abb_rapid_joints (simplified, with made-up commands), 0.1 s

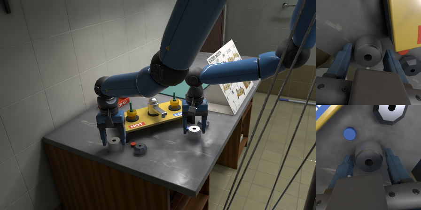R joints -36 5 74 0 -79 77, 386 3 33, 0 0 -100, -66 -75 0, 62. L joints 8 22 51 0 -73 -50, 536 281 33, 0 0 -100, -66 -75 0, 62. Torso joints 845. Base. Camera -235 653 601, 71 -54 -45, -63 -78 -5
T_ROB_R: MoveAbsJ [-35.6,5.3,74.1,0.0,-79.4,76.8], v10, fine, tool0;
T_ROB_R: g_MoveTo 62.2;
T_ROB_L: MoveAbsJ [8.2,21.6,51.3,0.2,-72.9,-49.5], v10, fine, tool0;
T_ROB_L: g_MoveTo 62.2;
Set_torso [845.0];
Set_base [0.0,0.0,0.0];

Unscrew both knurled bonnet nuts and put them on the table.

T_ROB_R: MoveAbsJ [-35.5,4.2,80.3,0.0,-84.5,77.5], v300, fine, tool0;
T_ROB_L: MoveAbsJ [8.0,19.8,58.4,0.2,-78.3,-50.3], v300, fine, tool0;
Set_base [0.1,-0.1,0.0];
